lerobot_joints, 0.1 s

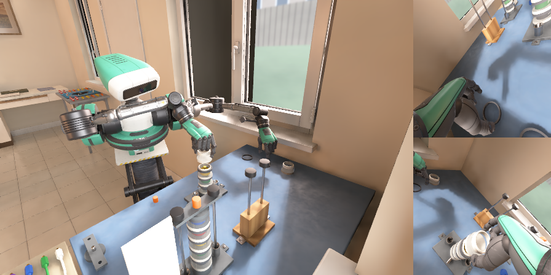R joints 124 0 -84 87 77 -74 55, 485 205 207, 1 0 -100, 81 59 0, 35, tips 16 13 124, 15 81 125, 6 45 63, -10 43 55, -22 42 51. L joints 121 118 -99 105 101 -61 -28, 395 558 62, 0 0 -100, -98 20 0, 49, tips 15 -3 124, 15 -90 125, 7 -44 74, -10 -41 66, -22 -39 60. Torso joints 125. Base. Camera 1146 -37 583, -85 33 -41, 38 92 -5
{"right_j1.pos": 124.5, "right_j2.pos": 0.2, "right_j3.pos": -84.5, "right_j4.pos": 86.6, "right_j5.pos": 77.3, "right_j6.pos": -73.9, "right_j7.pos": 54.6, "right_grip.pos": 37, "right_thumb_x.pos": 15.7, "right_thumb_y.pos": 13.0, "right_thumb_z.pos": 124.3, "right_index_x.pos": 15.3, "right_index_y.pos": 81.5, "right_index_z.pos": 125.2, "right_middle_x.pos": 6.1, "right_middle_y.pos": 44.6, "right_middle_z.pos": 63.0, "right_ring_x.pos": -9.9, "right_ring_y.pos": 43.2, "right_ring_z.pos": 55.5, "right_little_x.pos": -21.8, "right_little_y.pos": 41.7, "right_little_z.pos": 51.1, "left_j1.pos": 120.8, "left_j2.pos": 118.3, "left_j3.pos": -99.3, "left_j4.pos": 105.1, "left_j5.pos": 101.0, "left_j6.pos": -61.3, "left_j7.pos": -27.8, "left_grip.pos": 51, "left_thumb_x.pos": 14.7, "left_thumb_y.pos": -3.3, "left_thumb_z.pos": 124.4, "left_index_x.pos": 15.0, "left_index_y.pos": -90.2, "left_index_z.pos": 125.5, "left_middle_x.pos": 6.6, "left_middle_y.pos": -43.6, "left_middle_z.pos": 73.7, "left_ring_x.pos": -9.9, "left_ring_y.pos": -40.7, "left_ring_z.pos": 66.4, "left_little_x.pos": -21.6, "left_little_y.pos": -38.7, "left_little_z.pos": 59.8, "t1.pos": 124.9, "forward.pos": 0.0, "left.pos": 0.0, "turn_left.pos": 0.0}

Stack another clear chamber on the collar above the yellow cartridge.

{"right_j1.pos": 124.4, "right_j2.pos": 0.4, "right_j3.pos": -84.4, "right_j4.pos": 86.9, "right_j5.pos": 77.3, "right_j6.pos": -73.8, "right_j7.pos": 54.6, "right_grip.pos": 21, "right_thumb_x.pos": 15.6, "right_thumb_y.pos": 22.4, "right_thumb_z.pos": 123.4, "right_index_x.pos": 16.1, "right_index_y.pos": 71.5, "right_index_z.pos": 124.4, "right_middle_x.pos": 6.1, "right_middle_y.pos": 44.2, "right_middle_z.pos": 63.1, "right_ring_x.pos": -10.2, "right_ring_y.pos": 42.6, "right_ring_z.pos": 55.6, "right_little_x.pos": -21.3, "right_little_y.pos": 41.3, "right_little_z.pos": 51.5, "left_j1.pos": 120.4, "left_j2.pos": 118.3, "left_j3.pos": -100.8, "left_j4.pos": 103.0, "left_j5.pos": 101.8, "left_j6.pos": -60.0, "left_j7.pos": -30.5, "left_grip.pos": 51, "left_thumb_x.pos": 14.8, "left_thumb_y.pos": -2.7, "left_thumb_z.pos": 124.4, "left_index_x.pos": 15.1, "left_index_y.pos": -90.4, "left_index_z.pos": 125.5, "left_middle_x.pos": 6.6, "left_middle_y.pos": -43.2, "left_middle_z.pos": 73.6, "left_ring_x.pos": -10.0, "left_ring_y.pos": -40.7, "left_ring_z.pos": 65.8, "left_little_x.pos": -21.3, "left_little_y.pos": -38.6, "left_little_z.pos": 59.9, "t1.pos": 125.0, "forward.pos": 0.0, "left.pos": 0.0, "turn_left.pos": 0.0}
